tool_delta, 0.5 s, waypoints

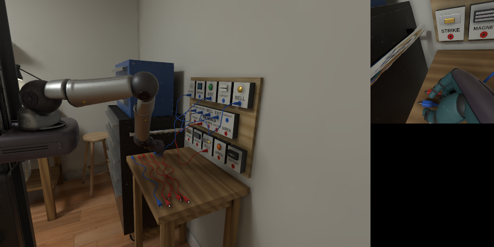R -173 420 1066, -31 70 65, 90 0 44, 11, tips 15 29 124, 15 65 126, 6 44 74, -10 40 66, -22 39 60. Base. Camera 456, 1 23 97, 100 -4 0

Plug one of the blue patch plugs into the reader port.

R489508522509500490501t499500500i500500500m500500499r500500500l500500500 B500500500
